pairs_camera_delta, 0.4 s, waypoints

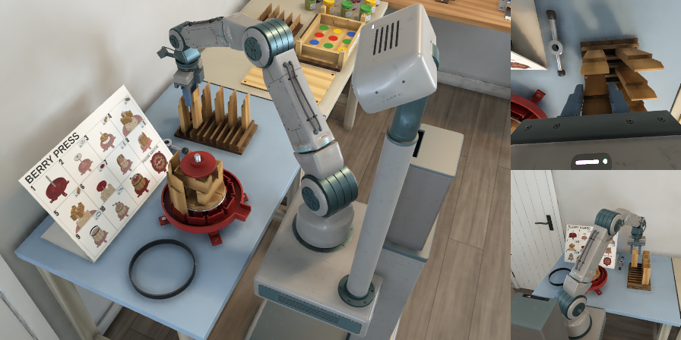R -203 -231 1560, 0 68 74, 35 -69 64, 39. Base. Camera 1146, 0 -68 -73

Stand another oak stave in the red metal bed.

position x=+0 y=-46 z=-108 rotation rx=+1.0 ry=-9.3 rz=-10.6 grip=-39 | base forward=+0 left=+0 turn_left=+0.0
